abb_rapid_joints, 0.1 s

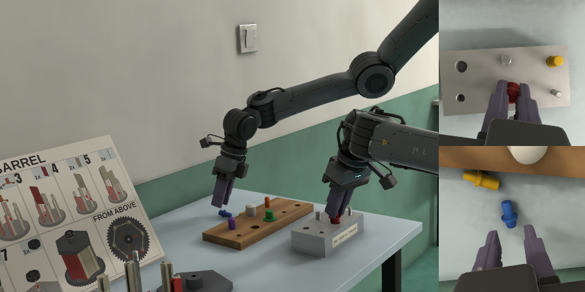R joints 38 9 -24 47 -37 -55 -117, 654 -174 44, 30 7 -95, 14 98 12, 29. L joints 3 15 -46 107 -31 -71 40, 353 -27 77, 31 -27 -91, -65 -76 0, 13. Torso joints 547. Base. Camera 289 1142 490, 26 -94 -21, -97 -25 -7
T_ROB_R: MoveAbsJ [37.9,9.0,-24.5,47.4,-37.0,-55.3,-117.1], vmax, fine, tool0;
T_ROB_R: g_MoveTo 29.3;
T_ROB_L: MoveAbsJ [3.2,15.3,-46.2,107.1,-30.9,-71.5,40.4], vmax, fine, tool0;
T_ROB_L: g_MoveTo 13.1;
Set_torso [546.9];
Set_base [0.0,0.0,0.0];

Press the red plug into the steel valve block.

T_ROB_R: MoveAbsJ [38.8,8.4,-25.7,44.2,-35.1,-53.1,-118.3], vmax, fine, tool0;
T_ROB_R: g_MoveTo 25.3;
T_ROB_L: MoveAbsJ [4.1,16.3,-48.0,106.0,-29.0,-70.0,40.3], vmax, fine, tool0;
T_ROB_L: g_MoveTo 0.0;
Set_base [0.1,-0.1,0.0];
